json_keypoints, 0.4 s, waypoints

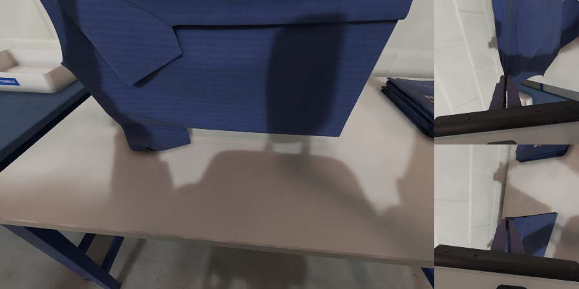R 583 -260 392, 77 0 -63, -63 0 -77, 7. L 582 371 392, 77 0 -64, -64 0 -77, 4. Base. Head 6 42. Camera 153 9 373, 74 8 -67, 10 -99 0
{"right": {"points": [490.2, -259.6, 468.4, 591.5, -259.5, 402.7, 574.4, -259.5, 381.9]}, "left": {"points": [489.5, 371.4, 468.4, 574.4, 371.4, 382.8, 589.9, 371.3, 401.7]}, "base": [0.0, 0.0, 0.000], "head": [0.104, 0.732]}

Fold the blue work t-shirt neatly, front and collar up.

{"right": {"points": [525.7, -259.8, 433.2, 628.5, -259.8, 369.7, 611.3, -259.9, 348.0]}, "left": {"points": [525.0, 370.9, 432.4, 613.2, 371.1, 350.3, 626.3, 371.1, 367.2]}}
